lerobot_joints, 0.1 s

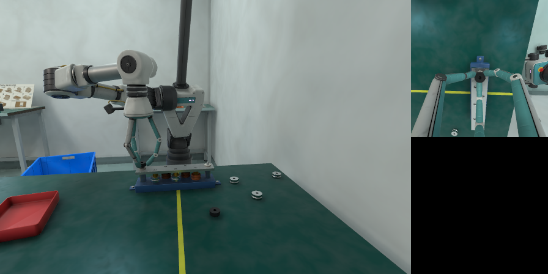R joints 132 60 -97 115 105 -96 -82, 611 -285 87, 0 0 -100, -74 67 0, 20, tips 0 -16 199, 16 8 199, -14 8 199. Torso joints 120. Base. Camera 1295 -349 329, -90 37 -24, 38 93 0
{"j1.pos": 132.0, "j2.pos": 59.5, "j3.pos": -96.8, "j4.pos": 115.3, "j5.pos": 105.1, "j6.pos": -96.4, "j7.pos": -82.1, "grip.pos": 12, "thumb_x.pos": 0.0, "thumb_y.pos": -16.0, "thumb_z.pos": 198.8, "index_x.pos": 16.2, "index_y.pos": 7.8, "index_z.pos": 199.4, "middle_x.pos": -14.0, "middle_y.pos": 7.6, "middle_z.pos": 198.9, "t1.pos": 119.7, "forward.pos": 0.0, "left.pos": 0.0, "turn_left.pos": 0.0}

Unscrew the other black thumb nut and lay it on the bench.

{"j1.pos": 130.9, "j2.pos": 59.6, "j3.pos": -95.0, "j4.pos": 115.6, "j5.pos": 104.9, "j6.pos": -97.6, "j7.pos": -119.6, "grip.pos": 3, "thumb_x.pos": 0.0, "thumb_y.pos": 0.2, "thumb_z.pos": 193.0, "index_x.pos": -4.4, "index_y.pos": -6.5, "index_z.pos": 190.4, "middle_x.pos": 8.4, "middle_y.pos": 0.3, "middle_z.pos": 190.9, "t1.pos": 118.7, "forward.pos": 0.0, "left.pos": -0.1, "turn_left.pos": 0.0}
